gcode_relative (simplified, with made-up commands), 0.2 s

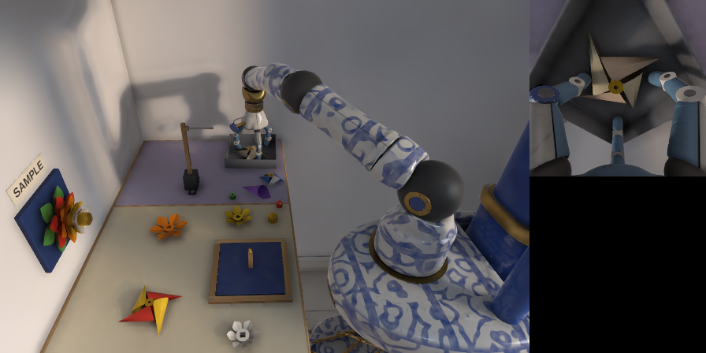R 344 -564 18, 0 1 -100, 15 -99 -1, 93, tips 0 -51 147, 49 28 146, -48 28 146. Base. Camera 413 467 660, -8 -80 -59, -100 10 0

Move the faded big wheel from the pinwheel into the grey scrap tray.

G91 G1 X0.0 Y0.0 Z0.0 A0.4 B0.0 C-0.1 S93.2
M100 (index) -0.8 -1.0 0.0
M100 (middle) 2.1 -1.4 0.1
